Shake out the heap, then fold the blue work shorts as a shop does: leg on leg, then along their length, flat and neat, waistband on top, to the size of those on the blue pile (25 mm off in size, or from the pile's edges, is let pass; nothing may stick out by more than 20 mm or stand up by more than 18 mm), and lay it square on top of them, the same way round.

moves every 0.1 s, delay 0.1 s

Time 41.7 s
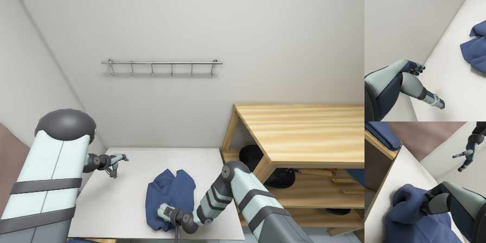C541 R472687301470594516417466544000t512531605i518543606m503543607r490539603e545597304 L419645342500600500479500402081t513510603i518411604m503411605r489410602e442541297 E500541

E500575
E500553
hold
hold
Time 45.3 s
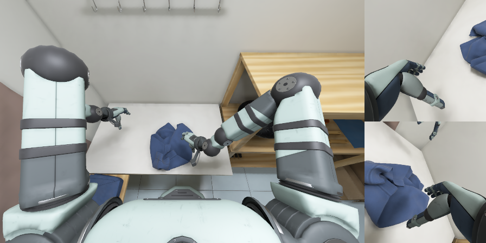C557 R511653316493600506441491581081t512492604i517584606m503587605r490587602e570550304 L419640346500600500479500402081t513510603i518411604m503411605r489410602e442537300 E500556

R533485508495510496500t500499500i500503499m500501500r500501500
R528487507496509496500t501498500i500505499m500502500r500502500
R523490506497507497500
R514494503498504498500t500499500
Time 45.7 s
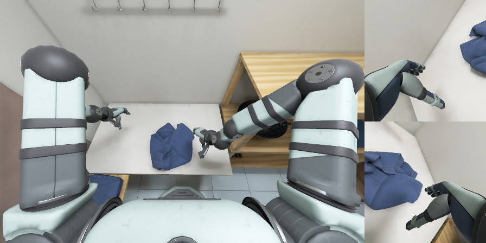C557 R523648319499600501452499588081t513490603i517588604m503589605r490590602e574541299 L419640346500600500479500402081t513510603i518411604m503411605r489410602e442537300 E500556

hold
hold
hold
hold
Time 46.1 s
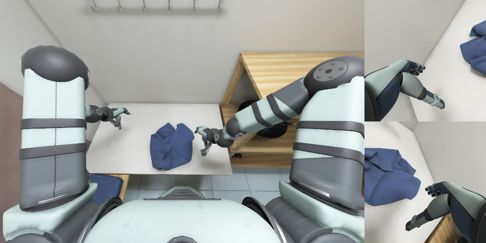C557 R524648319500600500453500588081t513489603i517589604m503589605r490590602e575540298 L419640346500600500479500402081t513510603i518411604m503411605r489410602e442537300 E500556

hold
hold
R499500499
hold
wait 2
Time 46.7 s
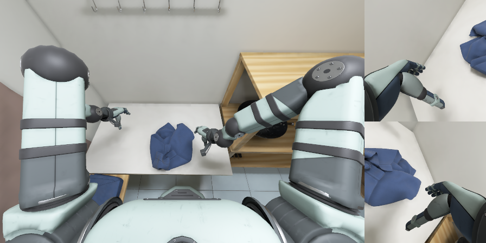C557 R524648319500600500453500588081t513489603i517589604m503589605r490590602e574540298 L419640346500600500479500402081t513510603i518411604m503411605r489410602e442536300 E500556

R493503497500499500500t500502501i500498501m500499500r500498500
R485508495500497500500t500504501i500496501
R479512493500496500500t500502501r500496500
R475514493500495500500t500510502i500492501m500497500r500493500
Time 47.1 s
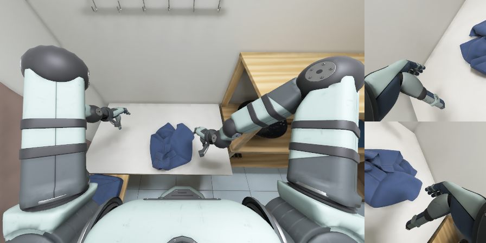C557 R520650318500600500451500587081t513492604i517586605m503588605r490588602e569543301 L419640346500600500479500402081t513510603i518411604m503411605r489410602e442537301 E500556

R472516491501494500500t500503500i500498500m500499500r500499500
R471517491501494500500t500503500i500496500m500496500r500498500
R470518490500494500500i500496500m500495500r500496500e473521510
R469518490500494500500t500502500i500495500m500494500e475523509
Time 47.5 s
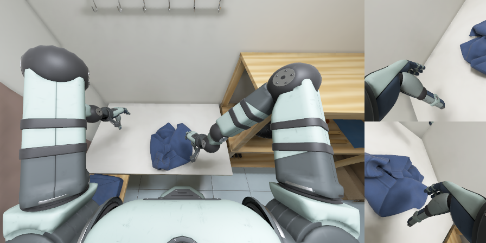C557 R508657315500600500444500583074t513496604i517580605m503585605r490584602e558550306 L419640346500600500479500402081t513510603i518411604m503411605r489410602e442537300 E500556

R469518490500494500500t500505500i500496500m500495500r500495500e474522507
R470517491500494500500t500507499i500496500m500494500r500495500
R472516491500494500500t500507499i500495500m500495500r500495500
R474515492500495501500t500502500i500496500m500495500r500495500
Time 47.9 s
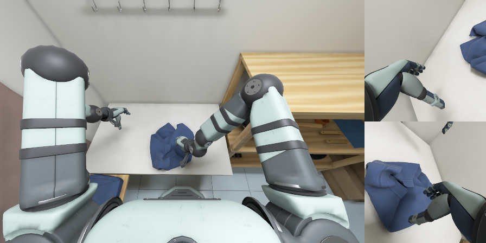C557 R496665312501600500437501578061t513503605i517575605m503578605r490577602e547559308 L419640346500600500479500402081t513510603i518411604m503411605r489410602e442536300 E500556

R478513493501495501500t500503500i500496500m500495500r500495500
R483510494501496500500t500504500m500495500r500495500
R490505496m500496500
Rt500505500i500496500
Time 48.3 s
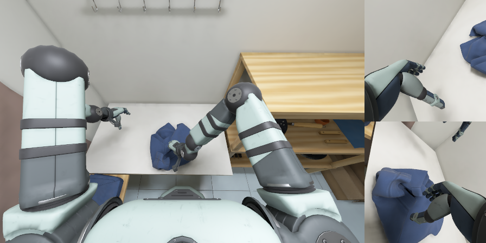C557 R487670309500600500432500574051t513507605i517570605m503572605r490571602e540564308 L420640346500600500479500402081t513510603i518411604m503411605r489410602e442536300 E500556

Rt500516498i500490499m500495499
Rt500501500i500499500m500499500
Rt500496500i500504500
hold
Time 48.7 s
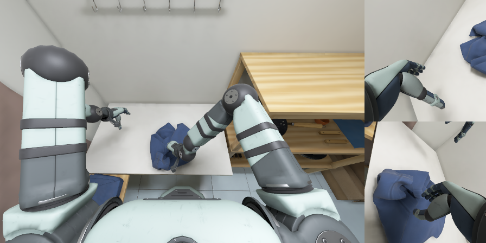C557 R486670309500600500432500574040t513515604i517566605m503569605r490570602e540564308 L420640346500600500479500402081t513510603i518411604m503411605r489410602e442536300 E500556

hold
R502499499
hold
hold
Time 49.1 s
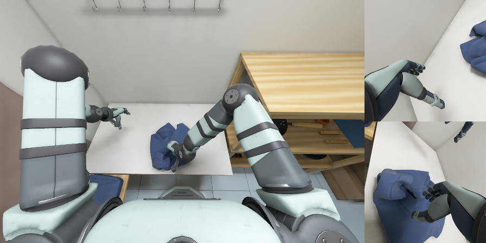C557 R487670309500600500432500574047t513509604i517570605m503569605r490570602e540564308 L420640346500600500479500402081t513510603i518411604m503411605r489410602e442536300 E500556

hold
R501506498501500501500
R501513497501500502500
R501520496502499503500
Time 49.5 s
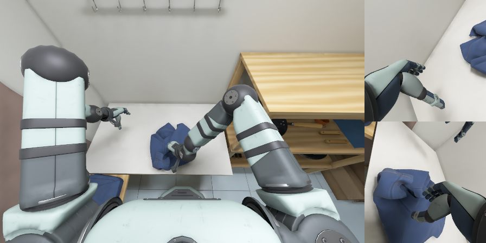C557 R487673309499600501432499574047t513509604i517570605m503569605r490570602e540566308 L420640346500600500479500402081t513510603i518411604m503411605r489410602e442537300 E500556

R501522496503499503500
R501524495503500503500
R501523495503500503500
R501520496503500503500
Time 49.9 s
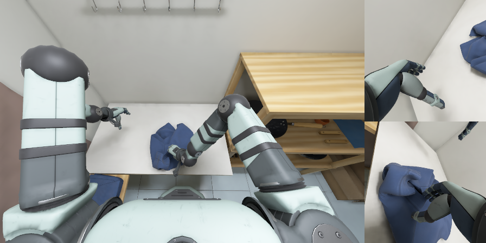C557 R487682308495600505432493573047t513509604i517570605m503569605r490570602e539576308 L419640346500600500479500402081t513510603i518411604m503411605r489410602e442536300 E500556

R501516497
R500510498501500501500
hold
hold
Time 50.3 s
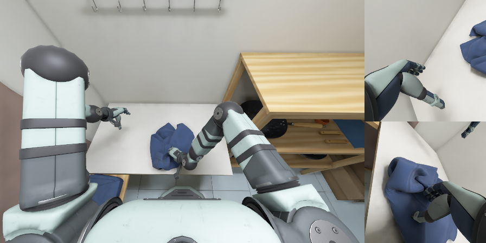C557 R486687307493600507432490573047t513509604i517570605m503569605r490570602e537581308 L420640346500600500479500402081t513510603i518411604m503411605r489410602e442536300 E500556

Rt500502500i500498500m500498500r500498500
Rt500505500i500495500m500495500r500495500
Rt500505500m500495500
R501499499t500505500i500495500m500495500r500495500
Rt500504500i500495500m500495500r500495500
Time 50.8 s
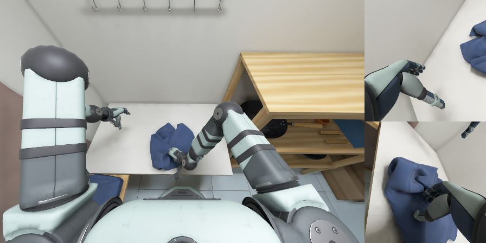C557 R486687307493600507432490573038t513514605i517565605m503564605r490565602e537581308 L420640346500600500479500402081t513510603i518411604m503411605r489410602e442536300 E500556

Rt500504500i500495500m500495500r500495500
Rt500504500i500495500m500495500r500495500
Rt500504500i500495500m500495500r500495500
Rt500504500i500495500m500495500r500495500
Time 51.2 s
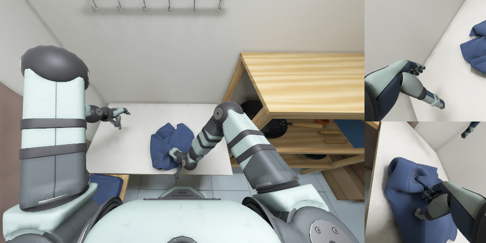C557 R487687307493600507432490573027t513519605i517558605m503558605r490559602e537580308 L420640346500600500479500402081t513510603i518411604m503411605r489410602e442536300 E500556

Rt499504500i500495500m500495500r500495500
Rt499505500i500495500m500495500r500495500
Rt500505500i500495500m500495500r500495500
Rt500505500i500495500m500495500r500495500
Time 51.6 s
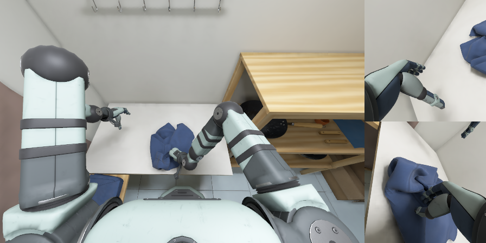C557 R487687307493600507432490573015t512524605i517552605m503552606r490553602e537580308 L420640346500600500479500402081t513510603i518411604m503411605r489410602e442536300 E500556

Rt500505500i500495500m500494500r500495500
Rt500505500i500495500m500494500r500495500
Rt500505500i500494500m500494500r500495500
Rt500505500i500494500m500494500r500495500
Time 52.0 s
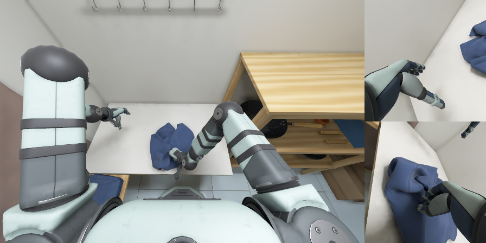C557 R487687307493600507432490573003t513530605i517546606m503545606r490547602e537581308 L420640346500600500479500402081t513510603i518411604m503411605r489410602e442536300 E500556

Rt500505500i500494499m500494500r500495500
Rt500505499i500494498m500495499r500494500
Rt500506500r500495500
Rt500506500
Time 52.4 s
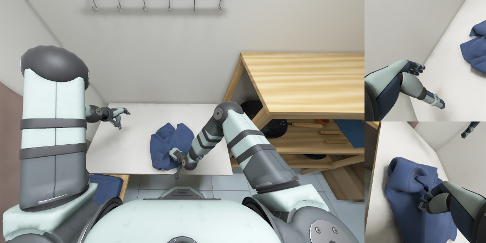C557 R487687307493600507432490573000t512533605i517541605m503539606r490541603e537581308 L420640346500600500479500402081t513510603i518411604m503411605r489410602e442536300 E500556

Rt500508499i500497499
Rt501512495i500495498m500496498
Rt503530486i498484492m501491495
R501499499t506541474i497476486m502487492
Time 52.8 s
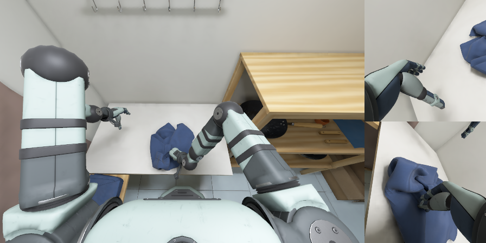C557 R487687307493600507432490573000t512538605i518542605m503538605r490539602e537581308 L420640346500600500479500402081t513510603i518411604m503411605r489410602e442536300 E500556

R502495498t507542471i496474484m502487491
R504491498i496475485
R505486498t507536473m502487492
R506484497t508534474
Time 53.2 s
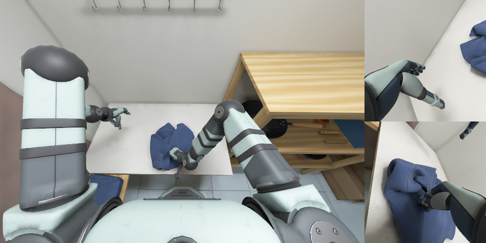C557 R488684307493600507432490573000t512547602i518540605m503537605r490539602e538578308 L420640346500600500479500402081t513510603i518411604m503411605r489410602e442536300 E500556

R506483497t508532476
R506483497t501486506i500503501m499507503r500501500e508486501
R506485498t501483507i501504500m499510503r500504500e508489501
R505487498e507488501
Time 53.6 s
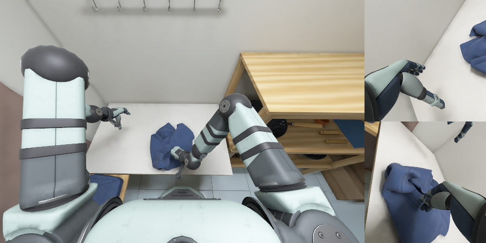C557 R490677306493600507432490573000t511549601i519541605m504534602r490540602e541572309 L420640346500600500479500402081t513510603i518411604m503411605r489410602e442537300 E500556

R503492498t500487504m499509503r500502500e503493500
R502496499m498508503e501497500
Rt499488504i501501500e500499500
Rt499492503i501499500m498506503
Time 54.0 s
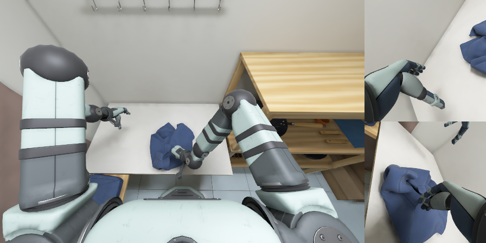C557 R490675306493600507432490573000t511548601i519541603m504536601r490542602e542570309 L419640346500600500479500402081t513510603i518411604m503411605r489410602e442536300 E500556

hold
R500499500i501498500
R495501503497501497500t498488504i501504501m499509503r500504500
R490503508494502494500t498489504m499508503r500502500
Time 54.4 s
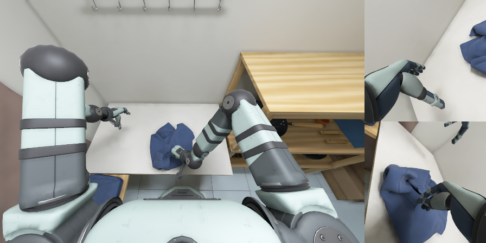C557 R490675306495600506432492573000t512547602i520540603m503537601r490543602e541569309 L419639346500600500479500402081t513510603i518411604m503411605r489410602e442536300 E500556

R488504511491503492500t497484504i501507501m499510503r500505500
R488504511491503492500t497480503i501510501m499513503r500507500
R492502507494502495500t497478503i501512501m498514502r500510500
Rt497476503i502514501m500513501r500511500
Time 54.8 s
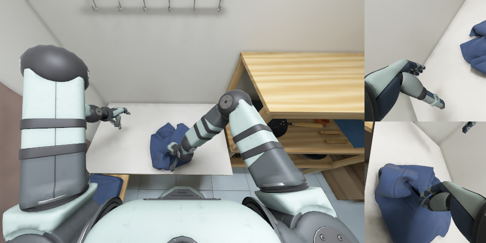C557 R486677310505600494435508576002t511534604i521549604m502549603r490551602e538569308 L420640346500600500479500402081t513510603i518411604m503411605r489410602e442536300 E500556

Rt499482501i500512501m500513501r500506500
Rt501486500i500512501m500513501r500508500
Rt501488500i499511501m501513501r500511500
Rt501488500i498511500m501512501r500514500
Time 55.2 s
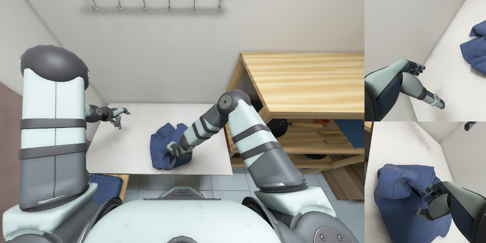C557 R485677310505600494435508576037t510515605i521564605m502565604r490562602e538569308 L420639346500600500479500402081t513510603i518411604m503411605r489410602e442536300 E500556

Rt501488500i498511500m501511501r500513500
Ri498508500r500509500
Rt501496500
R501500499i499501500
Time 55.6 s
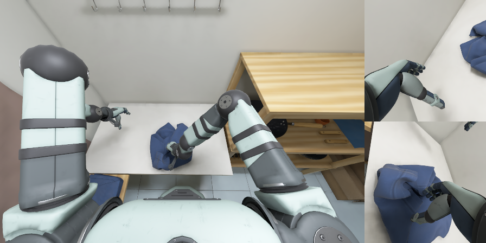C557 R485677310505600494435508576059t511503605i519575605m503575605r489575603e538569308 L420640346500600500479500402081t513510603i518411604m503411605r489410602e442536300 E500556

R500503499t501500500i499500500
R500506499i499500500
R500509499
R501511499
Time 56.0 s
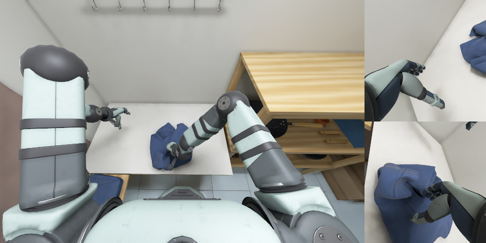C557 R485679310505600494435508576059t512503605i518575605m503575605r489576603e537571308 L420640346500600500479500402081t513510603i518411604m503411605r489410602e442536300 E500556

R501512499
R501511499
R500511499500500499500
R500511499
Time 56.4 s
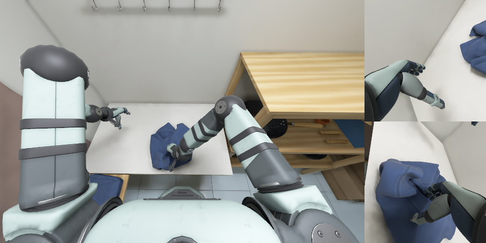C557 R485684310505600494435508576059t512503605i518575605m503575605r489576603e536575308 L420639346500600500479500402081t513510603i518411604m503411605r489410602e442536300 E500556

R500510499
R501507499
R501504499
Ri500499500m500499500r500499500
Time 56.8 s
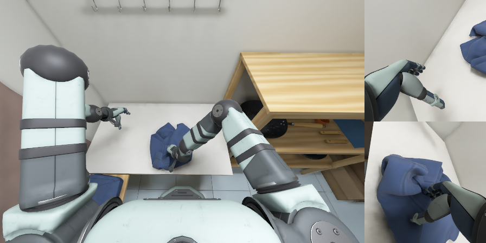C557 R485688310506600494435509576059t512503605i518575605m503575605r489576603e535578307 L420640346500600500479500402081t513510603i518411604m503411605r489410602e442536300 E500556

Rt501506500i500496500m500497500r500496500
R501499499t501513500i500492500m500496500r500494500
Rt501513500i500492500m500495500r500495500
Rt500508499i500494500m500495500r500494500
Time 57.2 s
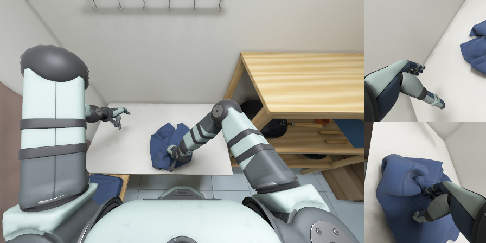C557 R485688310506600494435509576044t513514605i518569605m503571605r489571602e535578307 L420640346500600500479500402081t513510603i518411604m503411605r489410602e442536300 E500556

Rt500504499i500494500m500493500r500492500
Rm500493499r500491500
Ri500496500m500495500r500492500
Rm500496500r500494500
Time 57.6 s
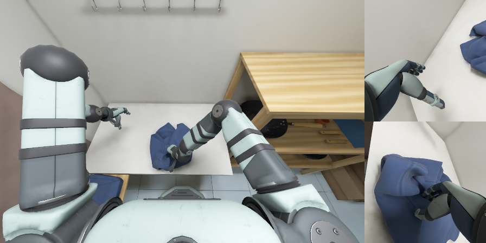C557 R485688310506600494435509576034t513518604i518563606m503564605r489562603e535578307 L420640346500600500479500402081t513510603i518411604m503411605r489410602e442536300 E500556

hold
Ri500498500m500498500r500497500
Rt500501500m500498500
Rt501513497i500492498m500495499r500498500
Rt502528491i499483495m500490497r500498499
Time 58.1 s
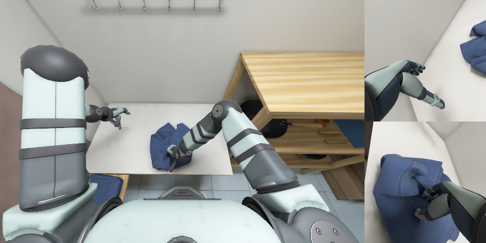C557 R485688310506600494435509576026t513521604i518559605m503560605r489556603e535578307 L420640346500600500479500402081t513510603i518411604m503411605r489410602e442536300 E500556

Rt504538481i499476491m501486495r500497500
Rt504530483i499481492m501488496r500496500
Rt503517490i500485494m500491498r500495500
Rt504516491i502483493m500494499r500495500
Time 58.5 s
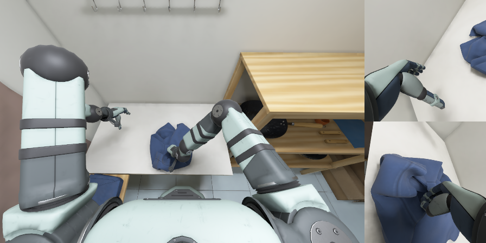C557 R485688310506600494435509576000t513544596i514548602m504547601r489552602e535578307 L420640346500600500479500402081t513510603i518411604m503411605r489410602e442536300 E500556

Rt504517490i502482493m500494499r500495500
Rt504519488i502481491m500493498r500495500
Rt504520487i501479490m500493498r500496500
Ri498479490m501494498r500496500
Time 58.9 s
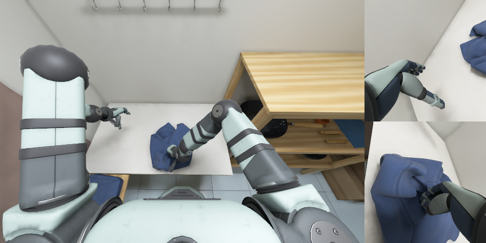C557 R485688310506600494435509576000t513545597i517547604m503542601r489546602e535578307 L420640346500600500479500402081t513510603i518411604m503411605r489410602e442536300 E500556

Rt499487507i501503502m500505504
Rt499491507i500500502m500502504r500495500
Ri499497501m499500503r500494500
Rt499499503i500494500m500497501
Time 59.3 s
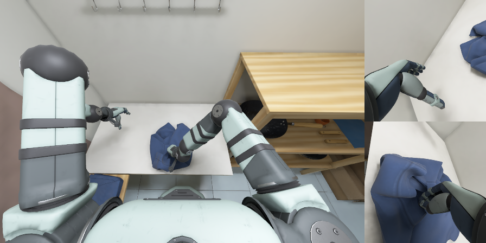C557 R485688310506600494435509576000t513537604i518548606m503544605r489541603e535578307 L420640346500600500479500402081t513510603i518411604m503411605r489410602e442536300 E500556

R501499499t500503501i500493499m500495500
R502495498t500505499i500492498m500495499
R504490498t501510497i499494498m500497498
R506485497t503527489i498485494m501493496
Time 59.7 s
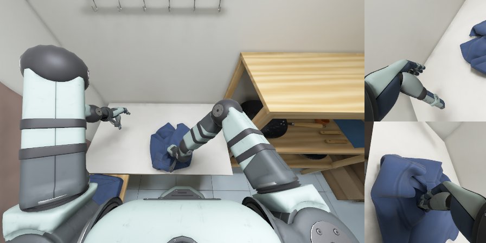C557 R486686310506600494435509576000t513537605i518544606m503540606r489538603e536576308 L420640346500600500479500402081t513510603i518411604m503411605r489410602e442536300 E500556

R507483496t506540476i497477488m502489493
R508482496t508543470i496473485m502487492
R507482497m502487492
R506484497t508530476m501493496
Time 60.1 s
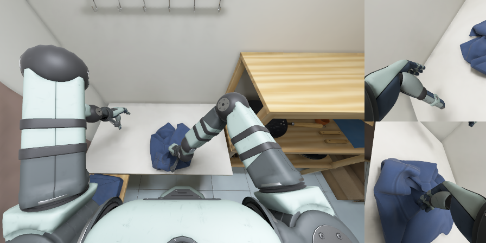C557 R488680309506600494435508576000t511553599i518540605m504533601r489538603e537572308 L420639346500600500479500402081t513510603i518411604m503411605r489410602e442536300 E500556

R506487497t509525480
R504492498t502482506i500502500m499509504r500504500
Ri500502501
Rt501483506
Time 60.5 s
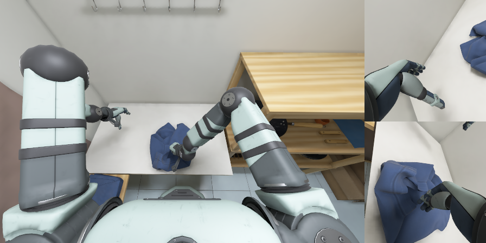C557 R490675309506600494435508576000t511552599i518541605m504533601r489541602e539567308 L419639346500600500479500402081t513510603i518411604m503411605r489410602e442536300 E500556

Rt501494503i500496498m499506502
Rt500489505i500499498m498508503
Rt500488506i501500498
Rt500487506i501502499m498508503
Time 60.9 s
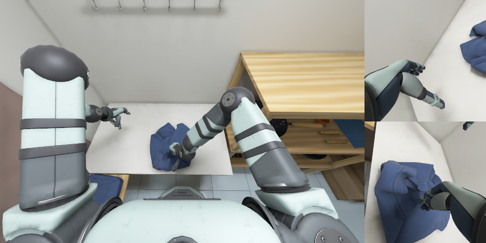C557 R490675309506600494435509576000t511551600i519539603m504535601r489542603e539567308 L420640346500600500479500402081t513510603i518411604m503411605r489410602e442536300 E500556

hold
Rt499486504i501504501
R501499499t498487504
Rt498488504i501503501
